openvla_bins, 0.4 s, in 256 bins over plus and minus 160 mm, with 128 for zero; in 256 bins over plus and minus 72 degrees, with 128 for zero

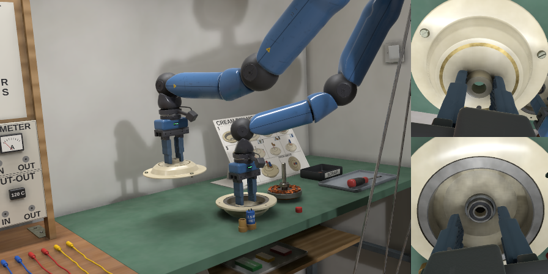R 129 199 1395, 6 99 13, 77 -13 62, 46. L -96 66 1334, 7 99 14, 77 -14 62, 32. Base. Camera 438, -6 -99 -14

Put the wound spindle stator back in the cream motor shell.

161 63 153 128 128 128 105 128 128 128 128 128 128 0 128 128 128
